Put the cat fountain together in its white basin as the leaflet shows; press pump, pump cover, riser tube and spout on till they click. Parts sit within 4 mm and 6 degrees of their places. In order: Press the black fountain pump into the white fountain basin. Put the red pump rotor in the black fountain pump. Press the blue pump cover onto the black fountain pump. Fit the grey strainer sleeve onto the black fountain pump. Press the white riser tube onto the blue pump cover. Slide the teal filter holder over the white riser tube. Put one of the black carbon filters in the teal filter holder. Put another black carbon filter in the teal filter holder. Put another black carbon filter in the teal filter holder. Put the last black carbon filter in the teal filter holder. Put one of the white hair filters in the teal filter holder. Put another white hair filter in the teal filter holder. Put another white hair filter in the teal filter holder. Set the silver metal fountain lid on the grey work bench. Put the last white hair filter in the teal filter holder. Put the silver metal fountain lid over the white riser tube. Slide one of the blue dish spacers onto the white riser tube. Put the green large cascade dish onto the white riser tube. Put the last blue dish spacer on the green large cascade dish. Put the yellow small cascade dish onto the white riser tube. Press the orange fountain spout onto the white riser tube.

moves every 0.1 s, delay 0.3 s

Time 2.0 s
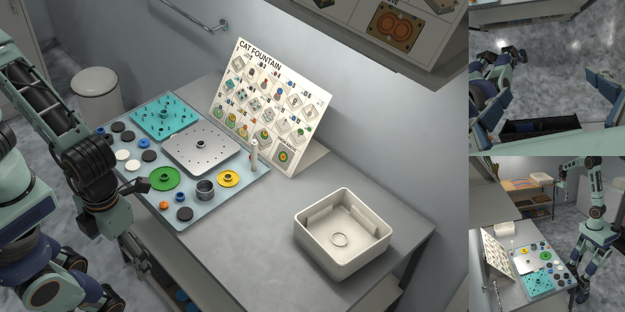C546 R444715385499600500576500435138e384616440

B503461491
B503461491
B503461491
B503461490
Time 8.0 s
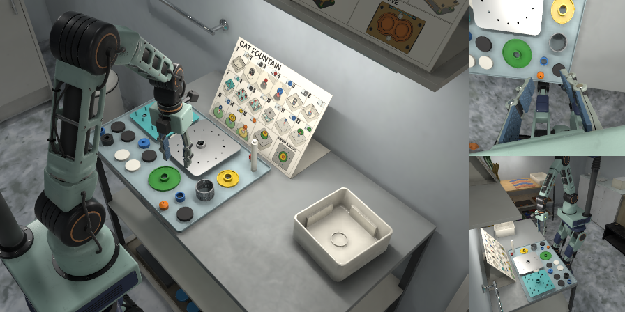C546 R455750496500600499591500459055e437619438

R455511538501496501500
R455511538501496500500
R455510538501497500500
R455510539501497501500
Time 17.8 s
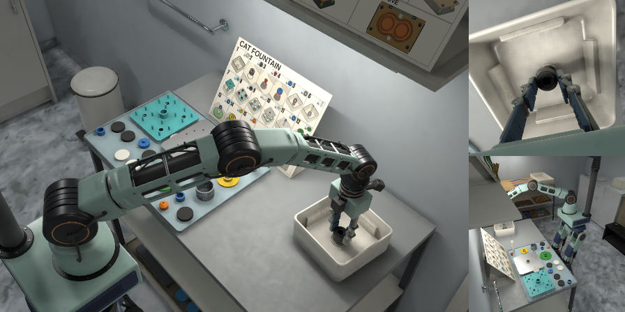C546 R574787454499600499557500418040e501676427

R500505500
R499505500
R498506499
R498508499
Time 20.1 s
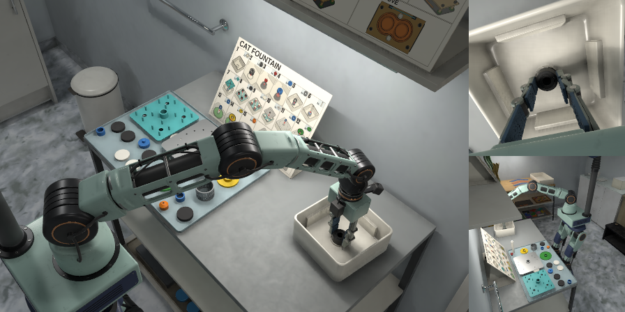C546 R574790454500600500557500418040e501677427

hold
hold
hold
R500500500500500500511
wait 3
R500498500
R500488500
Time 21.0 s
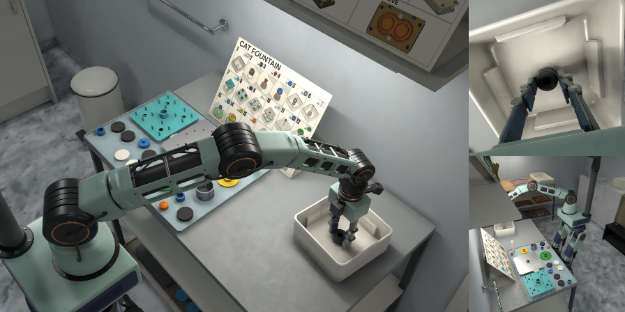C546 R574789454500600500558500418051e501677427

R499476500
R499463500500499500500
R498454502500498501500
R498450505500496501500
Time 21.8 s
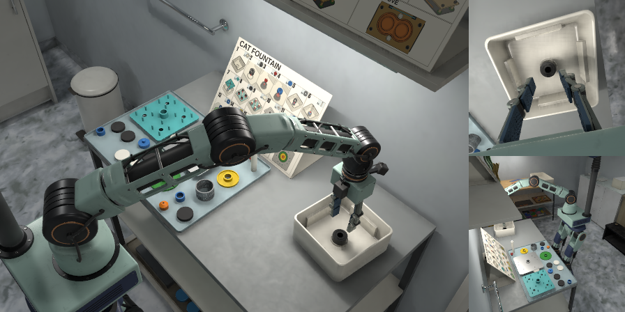C546 R573766455500600500561500421051e495662426

R483476539500493501500
R481488544500493500500
R479499546500493500500
R478505547500492500500
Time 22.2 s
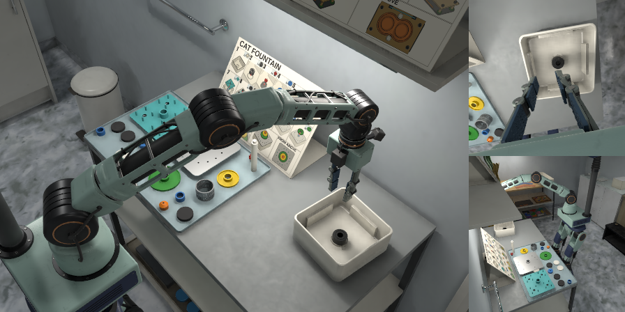C546 R568748467500600500568500427037e490656432

R479507547500492500500
R479508546500493500500
R477509546500492500500
R475508544500492500500
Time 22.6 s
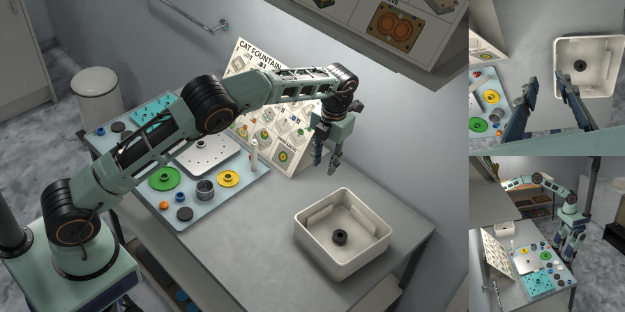C546 R559748487500600499576499435037e487657442

R472508542500493500500
R468508540500493500500
R464508537501492500500
R460508532501492500500
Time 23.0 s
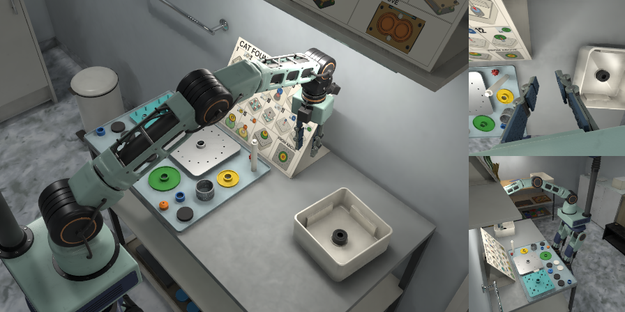C546 R549751507500600499583499444037e483662453

R458509529500493500500
R459514526500494500500
R461521523500494500500
R468532518500494501500
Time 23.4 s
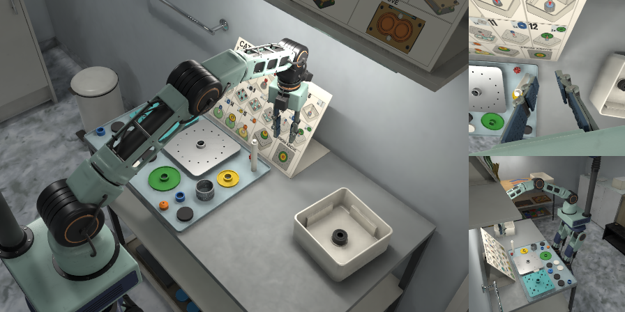C546 R533755522500600499589499454037e476660460

R476540513500495501500e500515510
R487541508501496500500
R494536504501497500500
R497526501
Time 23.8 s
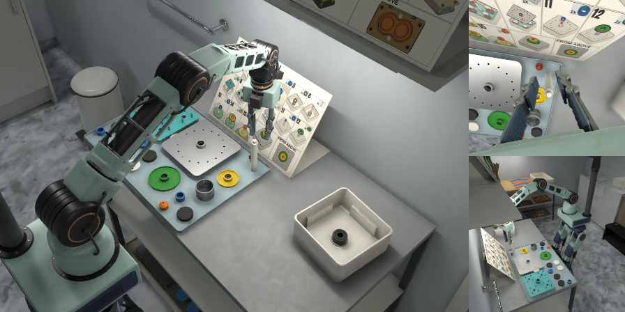C546 R517766532500600498593499463037e473663465

R499517501
R500507500
R500502500
hold
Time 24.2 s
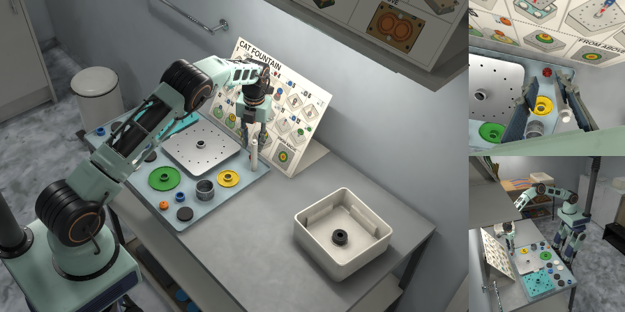C546 R514780534500600499594499466037e474669468

hold
R500505499
R500510498
R500514498
R500514499
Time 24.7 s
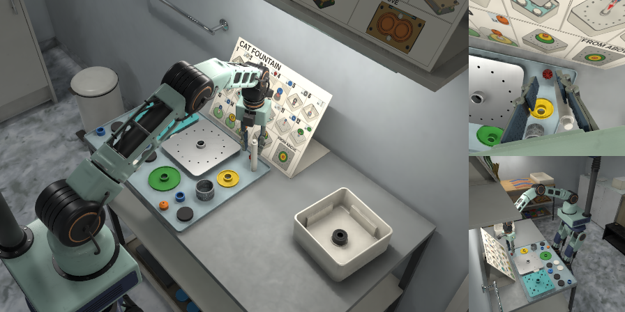C546 R514782534500600499594500466037e474669468

R500511500
R501507500
R500503500
R500501500
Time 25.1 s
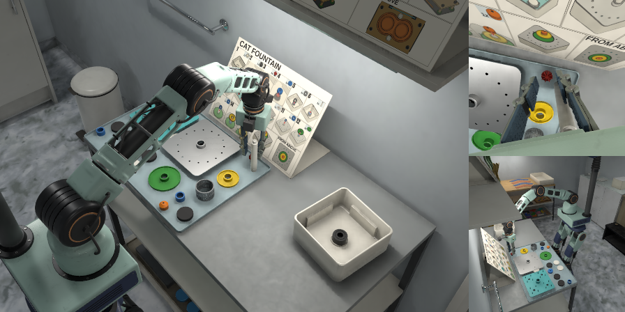C546 R514787533500600499594500466037e475672469

R500500500500500500475
hold
hold
hold
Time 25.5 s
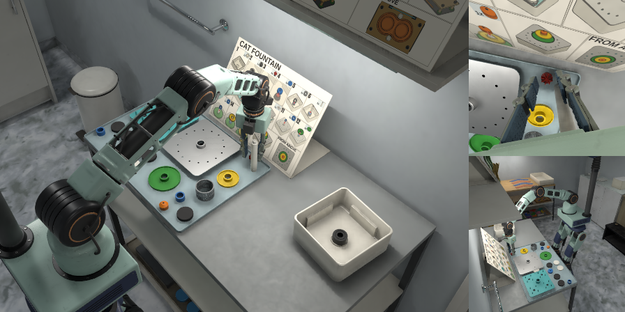C546 R514789533500600499594500466037e475673469

hold
hold
hold
hold
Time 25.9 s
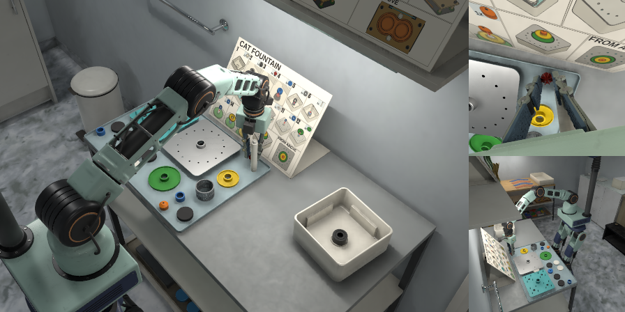C546 R514789533500600499594500466022e475673469

R500490500
R500479500
R500465500
R500455500
R499449500
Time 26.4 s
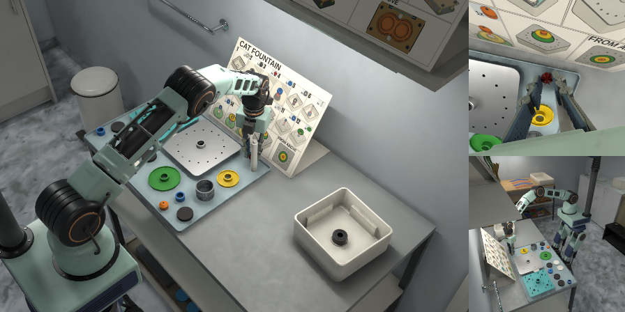C546 R514786533500600499594499466022e475670468

R500449498
R505451494499501500500
R510456487499503500500
R519469475500506501500
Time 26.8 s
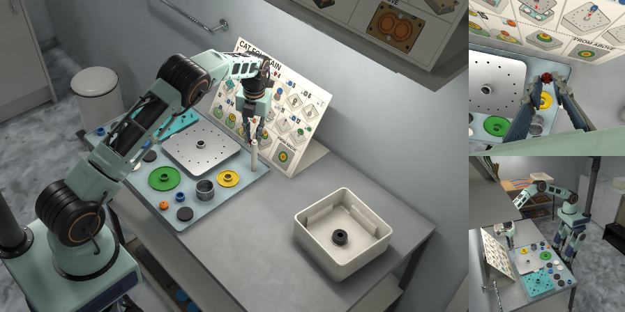C546 R514766533500600500594499466022e471658464

R527482464500509501500
R532491459500511500500
R531495460500512500500
R531497460499514500500
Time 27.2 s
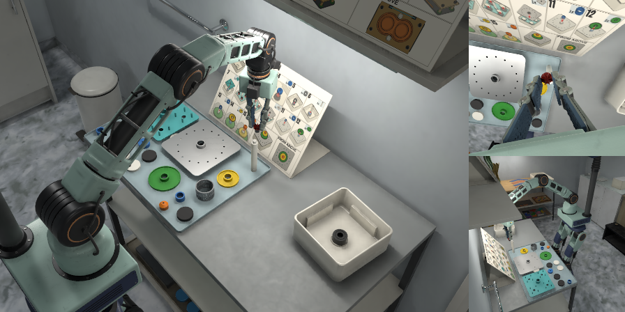C546 R520750525500600499591499460022e472650456

R533498458499515500500
R532499458500515500500
R532500458500515500500
R532500458500515500500
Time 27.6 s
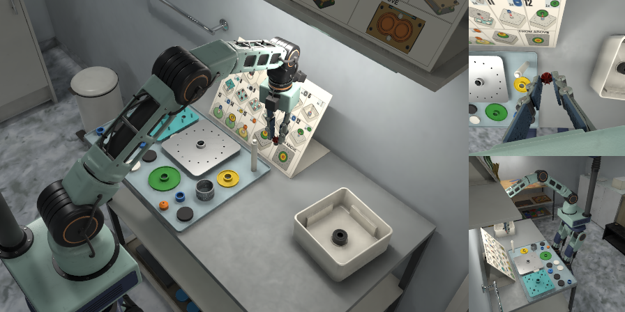C546 R534747507500600499582499442022e476647447

R532500459499515500500
R532499459499515500500e514506482
R532500458500514499500
R532500458500513499500
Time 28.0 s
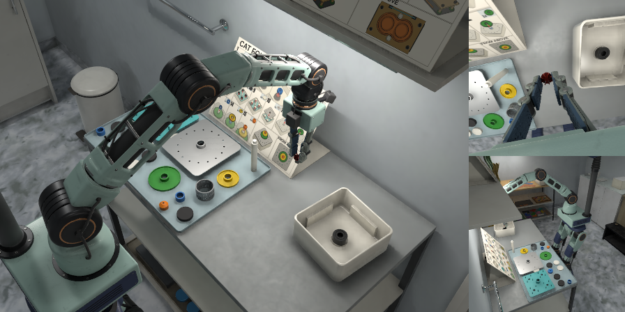C546 R548747488500600499566500425022e481648440

R532500458500513500500
R532499459500511500500
R531502461500509500500
R523515470500506499500
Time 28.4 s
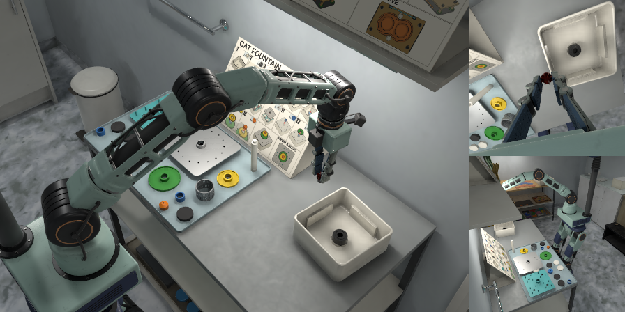C546 R562747470500600499549499413022e487651432

R514530482
R506542493
R502548499
R500547500
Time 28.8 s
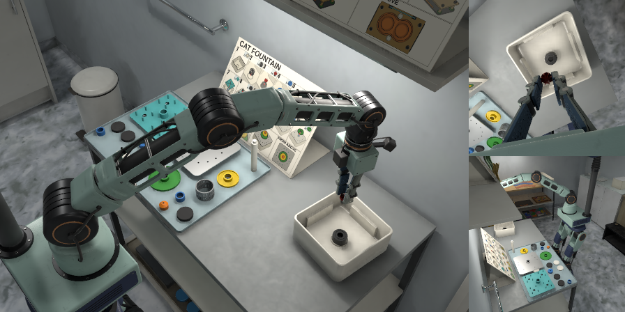C546 R573751455499600500538500408022e494659427

R501539500
R500529500
R500519501
R499510500
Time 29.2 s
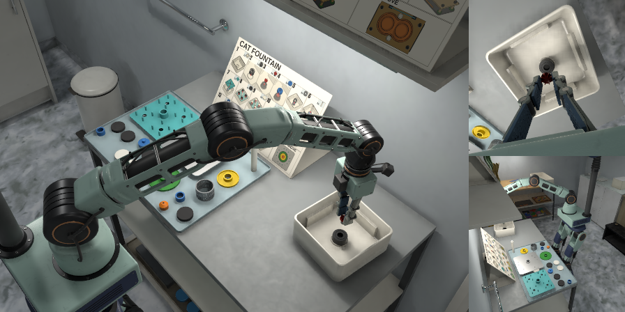C546 R574771454500600499539499408022e497668428

R500503500
hold
hold
hold
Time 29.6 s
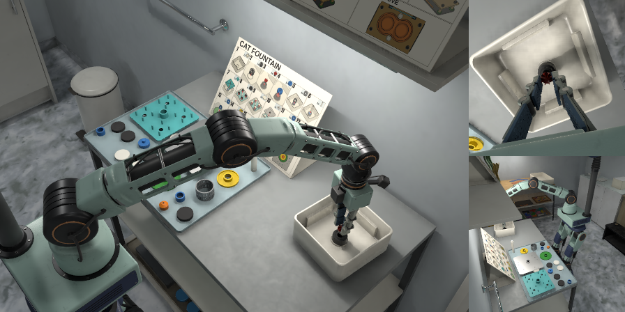C546 R574778454500600499539499408022e498670429

R500501500
R500503500
R500504500
R500505500500501500500
R500506500
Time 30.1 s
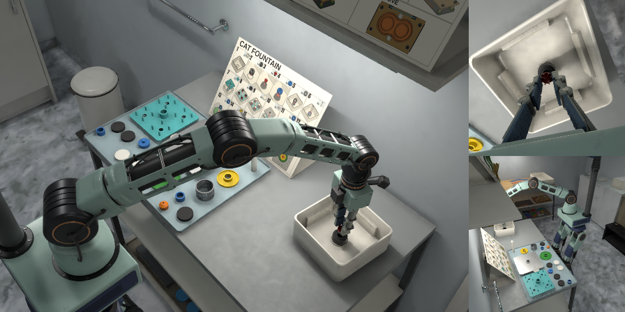C546 R574779454500600499539499408022e498671429

R500506500
R500506500
R500506500
R500505500
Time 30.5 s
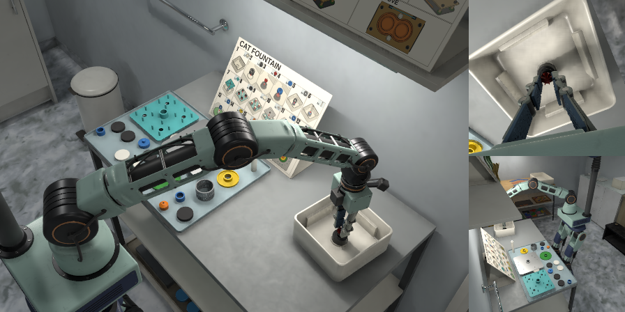C546 R574781454500600499538499408022e499672429

R500505500
R500505500
R500505500
R500503500
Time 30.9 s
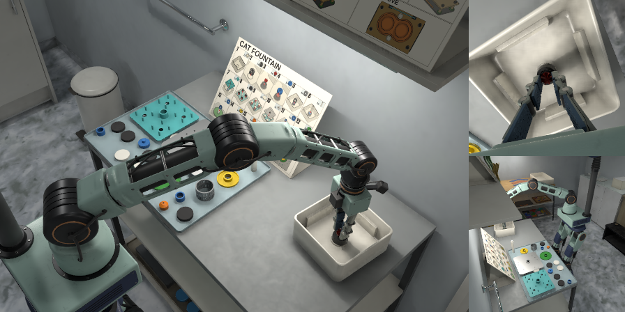C546 R574784454500600499538499408022e499674429

hold
hold
R500500500500500500511
hold
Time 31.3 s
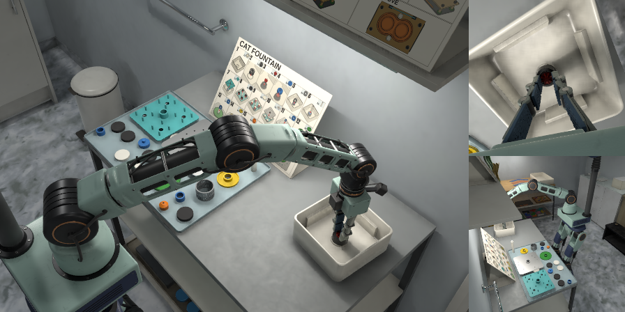C546 R574785454500600499538499408022e500674429

hold
hold
R500499500
R500490500
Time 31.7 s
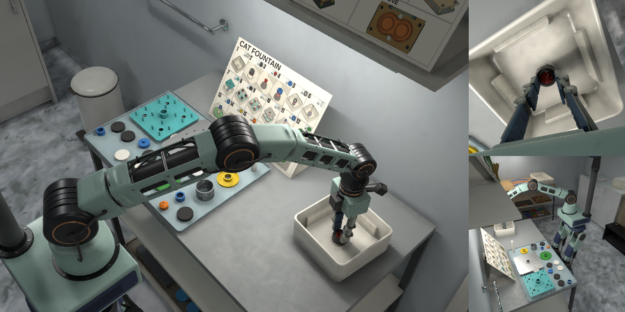C546 R574785454500600499538499408033e500674429

R498480501
R491468506500498500500
R482463512500497501500
R470469520500496500500
R460482525500496500520
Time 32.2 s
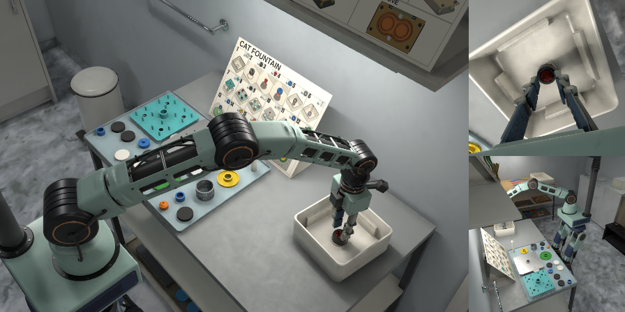C546 R573779454500600499538499408033e497668429

R455491528499495501500
R455497529499494501500
R455502529500494501500
R454503529500494501500
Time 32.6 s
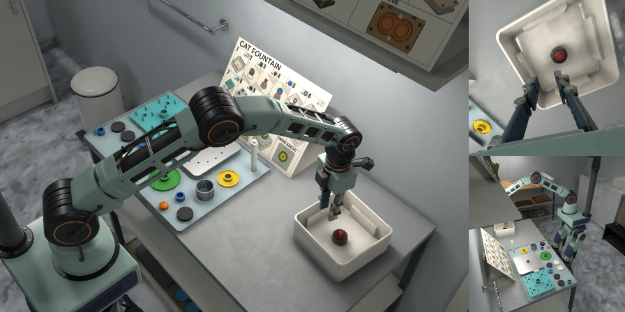C546 R559768463501600499544499410036e488652433

R455504528500494501500
R455505529500493501500
R455505529500493500500e484491511
R455504529500493500500e484492512
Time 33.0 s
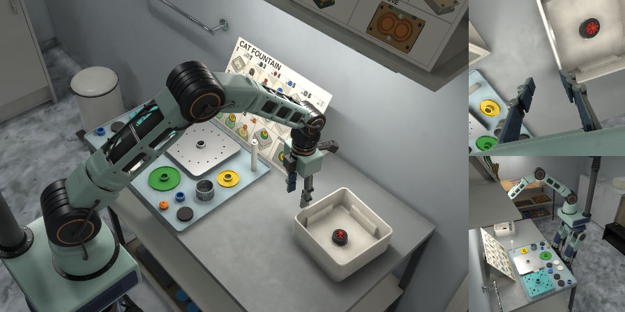C546 R539768476500600499552499415053e479645439

R455504529500493501500
R455505529500493501500
R454506529500492501500
R455505529500492500500
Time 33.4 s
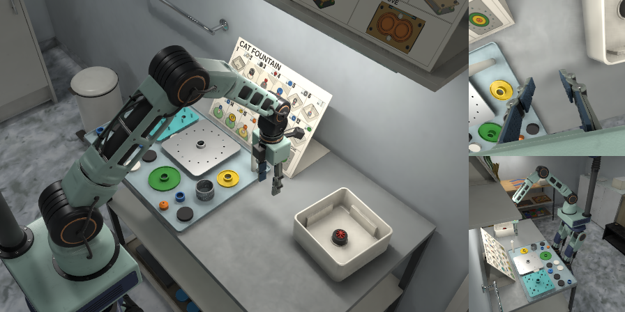C546 R520770489501600499561499421053e471641445

R455504529500492500500
R455504528500493501500
R455505529500493501500
R455505529500493500500
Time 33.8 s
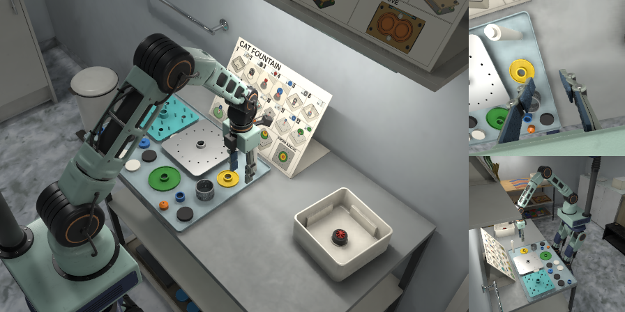C546 R500773502501600499570499428053e463640453

R455505529500492500500
R455505529500492500500
R456505529501493500500
R455504529501494501500
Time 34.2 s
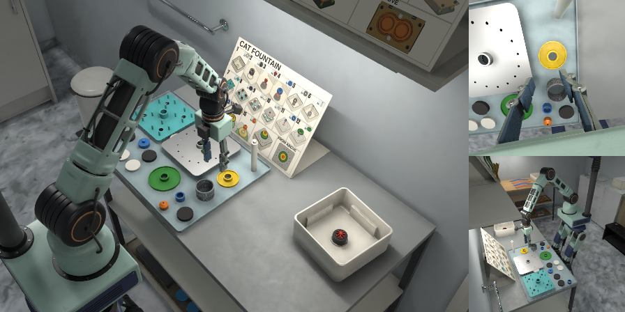C546 R480775515501600499577499436053e455641461

R455504529500494501500
R455505529500494500500
R455505529500494500500
R455505529501494500500
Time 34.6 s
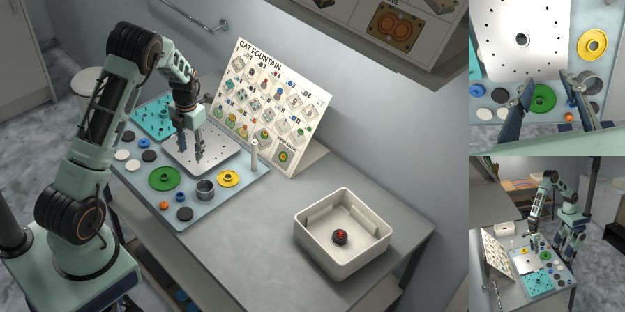C546 R461777528500600499583499445053e446644469

R455505529501494500500
R455505528500495500500
R460504526500496500500
R467503522501497500500
